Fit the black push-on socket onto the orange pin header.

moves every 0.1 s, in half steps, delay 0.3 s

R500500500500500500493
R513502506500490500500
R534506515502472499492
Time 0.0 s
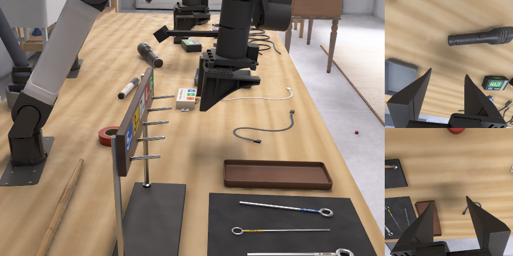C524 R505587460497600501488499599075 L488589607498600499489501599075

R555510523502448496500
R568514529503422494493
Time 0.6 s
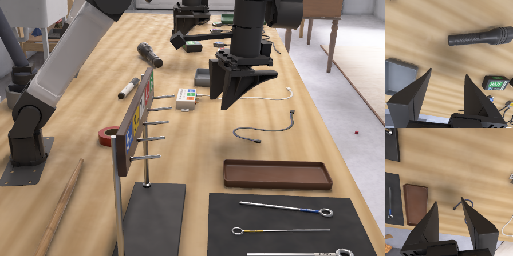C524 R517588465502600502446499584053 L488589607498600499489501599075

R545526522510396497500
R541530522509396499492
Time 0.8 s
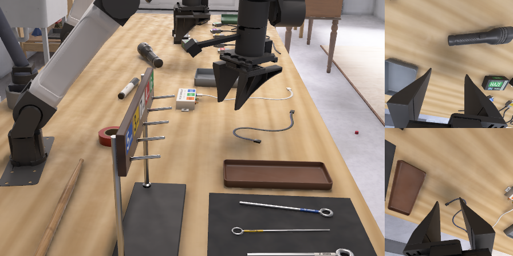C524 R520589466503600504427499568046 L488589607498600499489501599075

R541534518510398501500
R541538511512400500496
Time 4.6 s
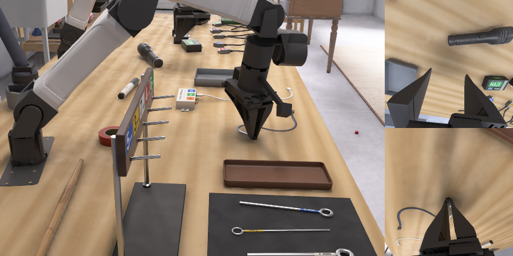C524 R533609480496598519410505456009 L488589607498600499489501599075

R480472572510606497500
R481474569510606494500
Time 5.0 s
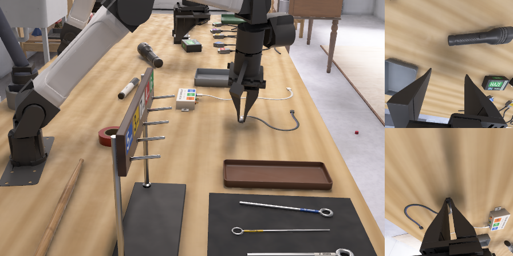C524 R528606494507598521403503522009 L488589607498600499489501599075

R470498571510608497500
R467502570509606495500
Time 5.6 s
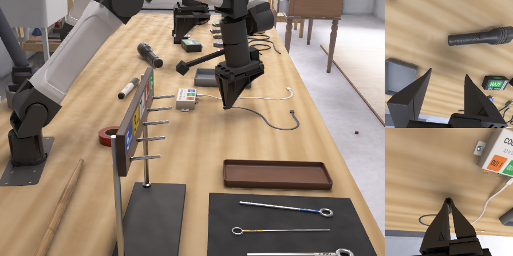C524 R520607513526596508470500595009 L488589607498600499489501599075

R472498523503516494500
R474494511
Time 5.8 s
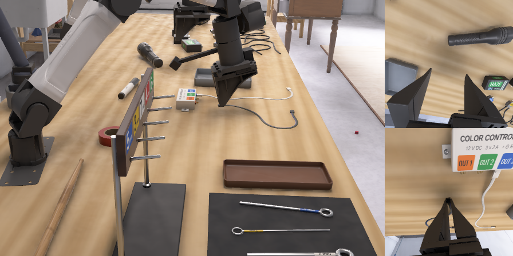C524 R517607518529596504491499600009 L488589607498600499489501599075

R484490505502502496500
hold
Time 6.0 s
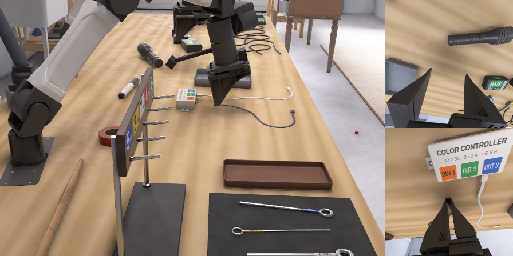C524 R515608521530595502497498600009 L488589607498600499489501599075

hold
R501484506
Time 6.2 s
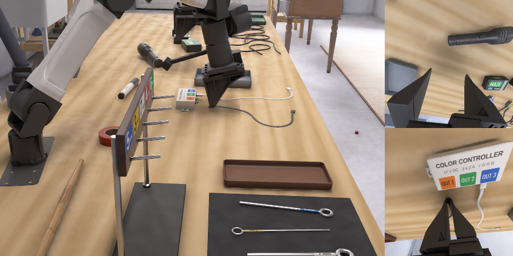C524 R512609521529596502498499600009 L488589607498600499489501599075

hold
hold
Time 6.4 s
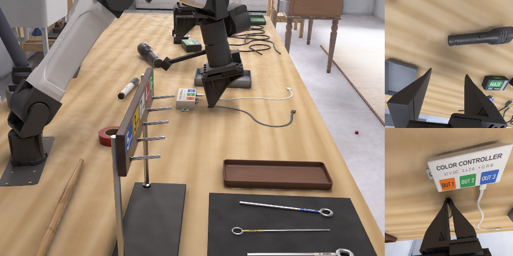C524 R512609521529596502498499600009 L488589607498600499489501599075

R497478511505500497500
R493470516506500499500
R490470518
R490470518504500500500
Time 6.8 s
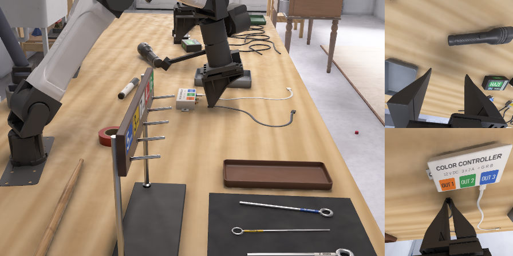C524 R512609521529596502498499600009 L488589607498600499489501599075

R491472519506500499500
R491476517506500499500
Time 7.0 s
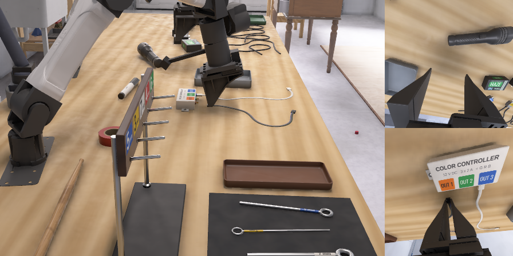C524 R511608521528596503498498600009 L488589607498600499489501599075

R488484512504500500500
R485492506501500502500
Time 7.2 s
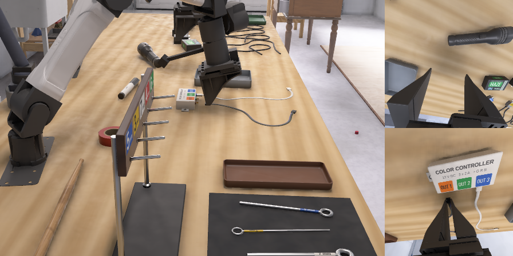C524 R510607522527596502498498600009 L488589607498600499489501599075

R483494503
R485494502501500502500
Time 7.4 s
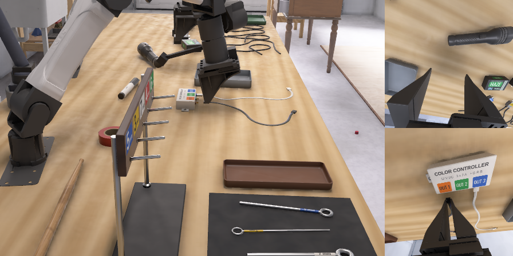C524 R510607523527596503498497600009 L488589607498600499489501599075

R488494500
hold
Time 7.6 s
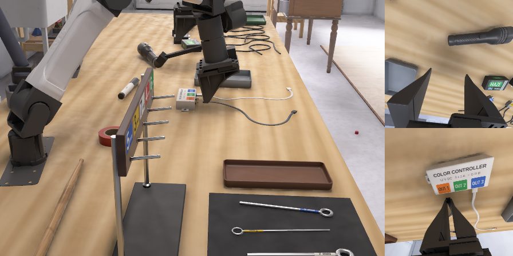C524 R509607524527596503498497600009 L488589607498600499489501599075

hold
hold
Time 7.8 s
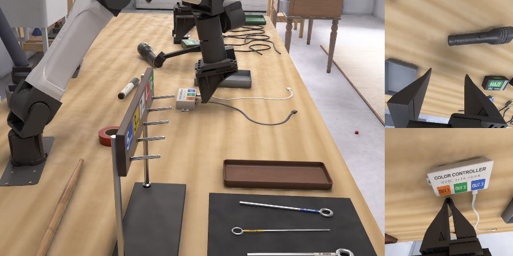C524 R508607523526596503498497600009 L488589607498600499489501599075

R495490503
hold
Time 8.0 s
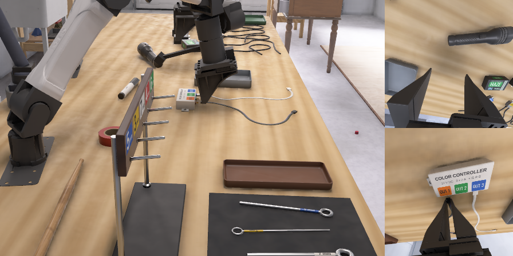C524 R508608523526597503498498600009 L488589607498600499489501599075

hold
R490490503
R489490504501500502500
R488492503
R489492502
hold
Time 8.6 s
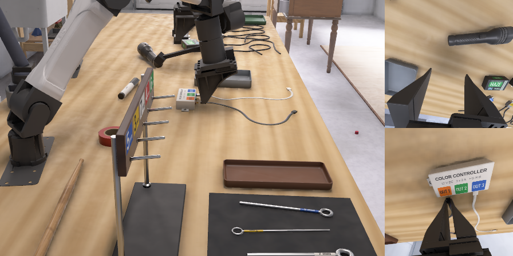C524 R507608523526597503498498600009 L488589607498600499489501599075

hold
hold
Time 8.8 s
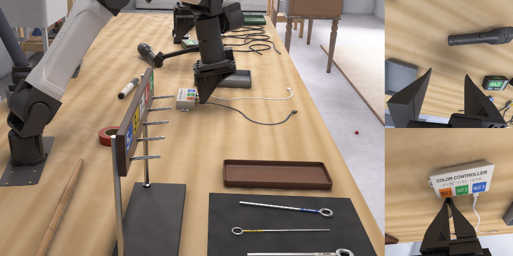C524 R507608523525597502498498600009 L488589607498600499489501599075

R494490506
hold
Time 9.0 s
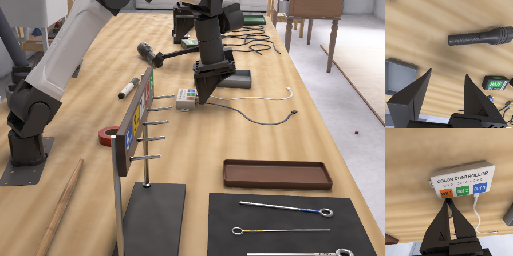C524 R507608523525597502498499600009 L488589607498600499489501599075

hold
R506496499501500502500
R518502494
R522504498
R528506500
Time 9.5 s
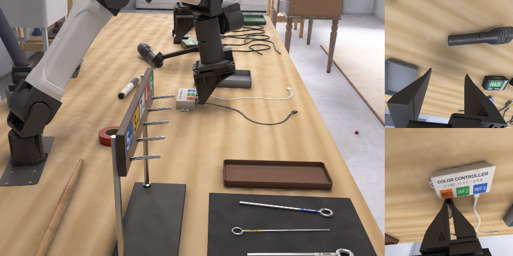C524 R507608522525597502498499600009 L488589607498600499489501599075

R528510497
R526512494499502503500
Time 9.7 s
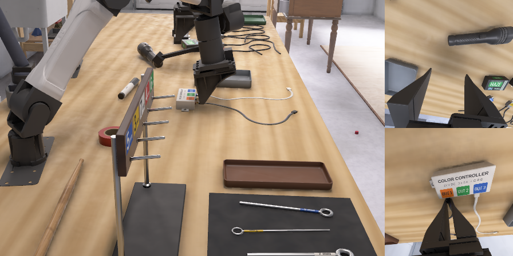C524 R508608522525597502498498600009 L488589607498600499489501599075

R516510495
R508506498500500500500
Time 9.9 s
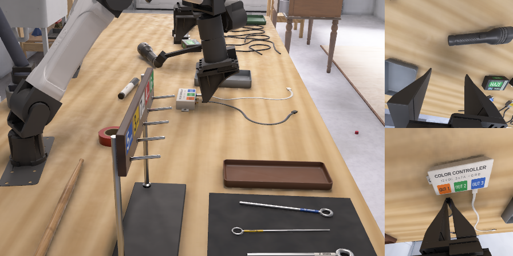C524 R510607523525597503498497600009 L488589607498600499489501599075

hold
hold
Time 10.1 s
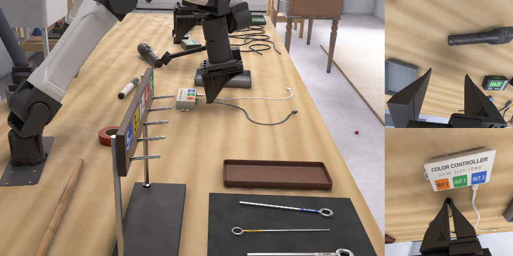C524 R513608522525597503499498600009 L488589607498600499489501599075

hold
R493496504501498497500
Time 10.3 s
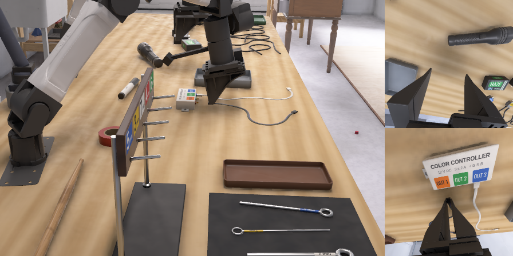C524 R513608522526597503499497600009 L488589607498600499489501599075

R484490509501498495500
R482488506
R482486506
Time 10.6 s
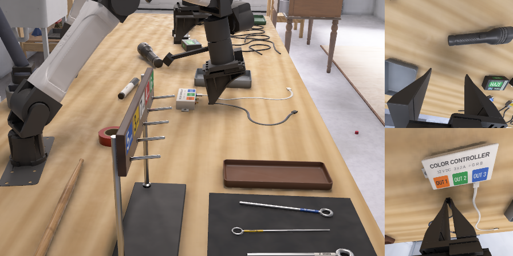C524 R513608523526597503498497600009 L488589607498600499489501599075

R487484505
R490484506
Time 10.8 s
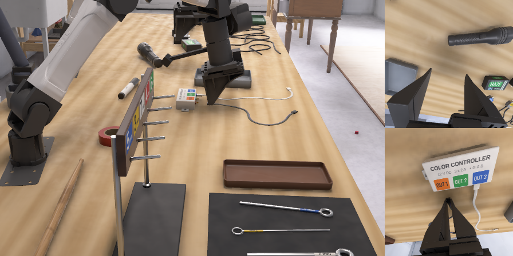C524 R511609523526597503498498600009 L488589607498600499489501599075

R491484505
R495488503501500495500
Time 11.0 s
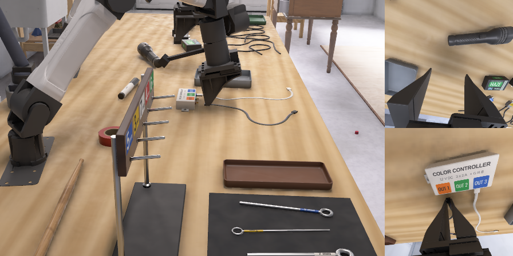C524 R510608523526597503498498600009 L488589607498600499489501599075

R497490502
hold
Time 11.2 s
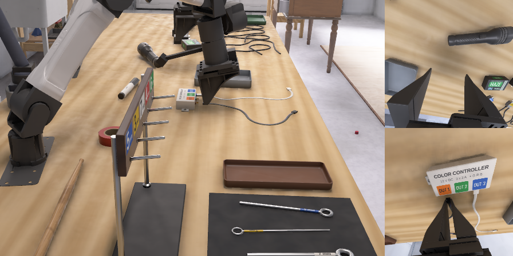C524 R509608523526596503498497600009 L488589607498600499489501599075

hold
hold
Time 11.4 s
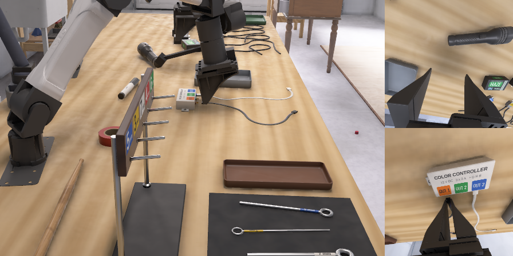C524 R509608523527596503497498600009 L488589607498600499489501599075

hold
R497488502
R493488504
R490490503
R490490503
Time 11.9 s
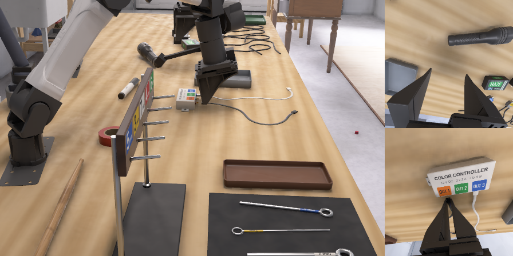C524 R508608523527596503497498600009 L488589607498600499489501599075

R494490501
hold
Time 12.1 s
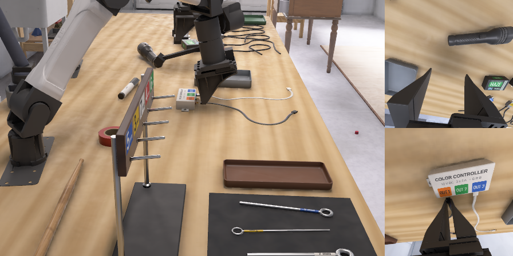C524 R507608523527596503497498600009 L488589607498600499489501599075

hold
hold
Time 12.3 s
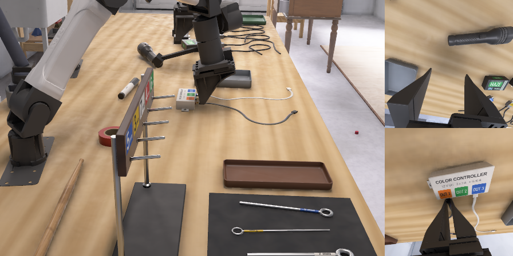C524 R507608523527596503497497600009 L488589607498600499489501599075

hold
R479496496497500506500
R461500488493498516500
R448502479489498520500
R443504473485496523500
R444504472485496523500
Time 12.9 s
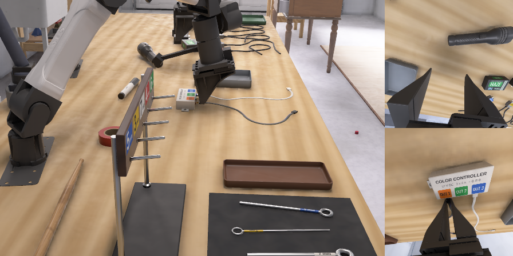C524 R506608523526596503497498600009 L488589607498600499489501599075

R444504472
hold
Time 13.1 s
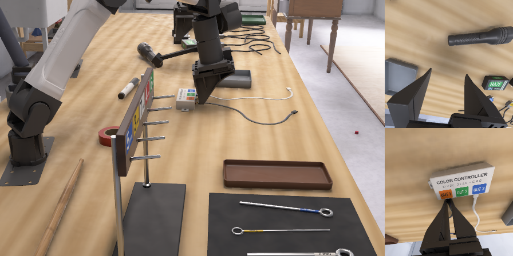C524 R505608523525597503497498600009 L488589607498600499489501599075

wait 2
R425504486491494528500
R400504496495492538500
R364504490491490552500
R325504478486488566500
R292500469480486581500
R266496461477484590500
R267494458475482591500
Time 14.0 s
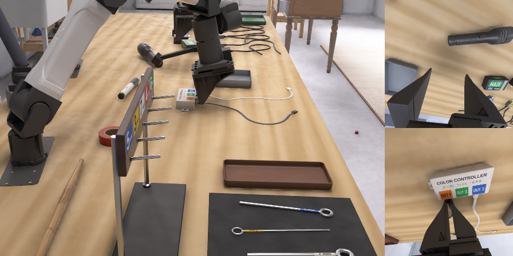C524 R505608524524597504498497600009 L488589607498600499489501599075

R269494455
R269494455475484591500
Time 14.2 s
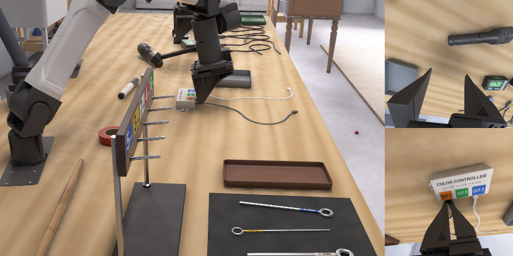C524 R503608524522597504497497600009 L488589607498600499489501599075

hold
hold
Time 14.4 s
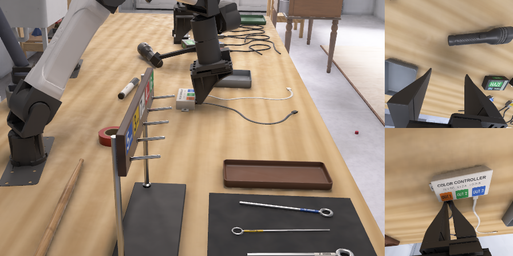C524 R503608524523597504497496600009 L488589607498600499489501599075

R316500464480486572500
R363504472485488553500
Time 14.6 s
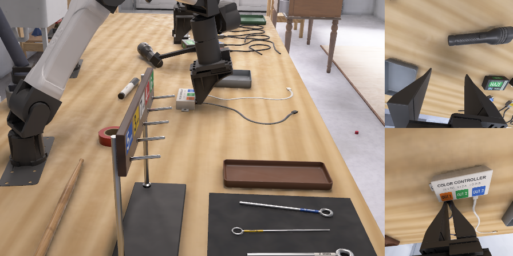C524 R504608524524597504498496600009 L488589607498600499489501599075

R407504480488492535500
R446504488492494518500
R477500493496496509500
R502498496500500500500
R520498495499502494500
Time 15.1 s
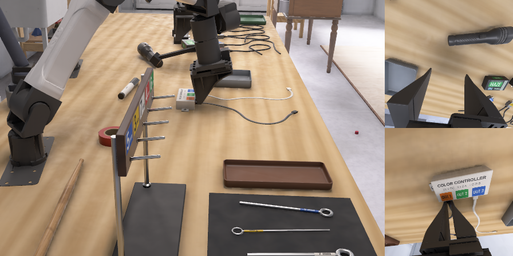C524 R504608524525597503498497600009 L488589607498600499489501599075

R536496495501504490500
R537496499
R536496502501502490500
R536496502
hold
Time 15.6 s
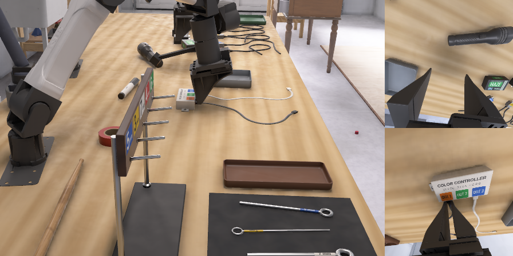C524 R506608522526597502499498600009 L488589607498600499489501599075

hold
R518496503502500492500
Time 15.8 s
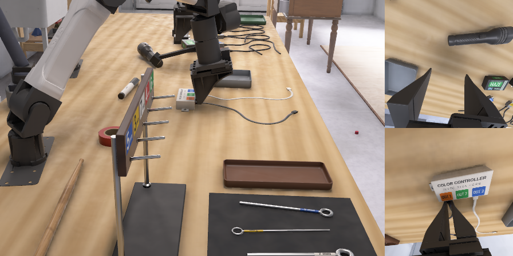C524 R506608522525597502499498600009 L488589607498600499489501599075

R505494504502498496513
R502496503
hold
R504494500501500497500
hold
